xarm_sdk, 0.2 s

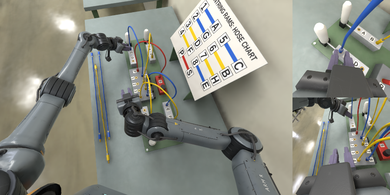R 419 177 194, 69 48 -53, 57 -82 0, 20. L 759 314 88, 61 -35 -71, -49 -87 1, 20. Base. Camera 214 16 753, 35 11 -93, 29 -96 0
right.set_servo_cartesian([419.4, 177.4, 194.2, 180.0, -57.8, 34.9])
right.set_gripper_position(177)
left.set_servo_cartesian([759.4, 314.0, 88.3, 179.6, -45.0, -29.4])
left.set_gripper_position(177)
base.move(0.0, 0.0, 0.0)

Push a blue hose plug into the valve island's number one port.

right.set_servo_cartesian([419.1, 178.0, 194.2, 180.0, -57.8, 34.9])
left.set_servo_cartesian([744.7, 322.6, 131.3, 179.5, -45.1, -29.4])
base.move(0.0, -0.1, 0.0)
